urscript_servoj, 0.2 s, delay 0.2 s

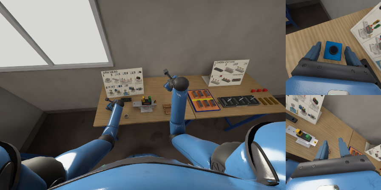R joints 0 16 131 0 -102 135, 580 -217 387, 71 -1 -71, 50 -71 50, 35. L joints -7 17 65 -44 -66 -105, 617 289 67, 40 58 -71, 82 -57 0, 77. Torso joints 836. Base. Camera 105 -5 893, 60 -4 -80, -7 -100 0
servoj([0.0017, 0.2789, 2.2793, -0.0042, -1.7724, 2.3582]) # right
rq_move(160) # right
servoj([-0.1275, 0.2972, 1.1416, -0.7636, -1.1486, -1.8247]) # left
rq_move(47) # left
set_torso([0.836])
set_base([0.000, 0.000, 0.0000])

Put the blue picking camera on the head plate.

servoj([-0.1249, 0.2953, 1.1435, -0.7607, -1.1410, -1.8340]) # left
rq_move(153) # left
set_base([0.000, 0.000, 0.0001])
